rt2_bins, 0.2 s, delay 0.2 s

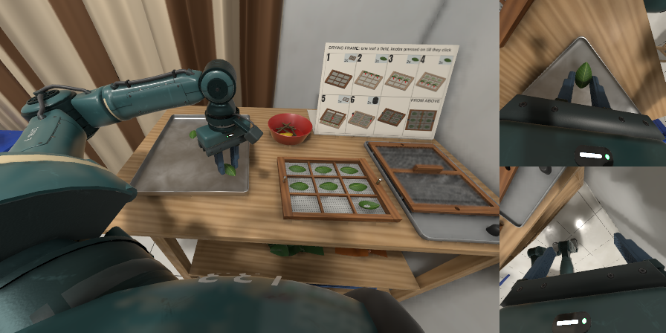R 418 -360 130, 0 0 -100, 0 -100 0, 110. L 364 274 71, -1 0 -100, -93 38 1, 28. Base. Head 32 44. Camera 99 43 405, 61 38 -70, 53 -85 0

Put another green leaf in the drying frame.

0 128 128 128 128 128 128 0 137 93 128 129 128 163 199 128 128 128 128 128
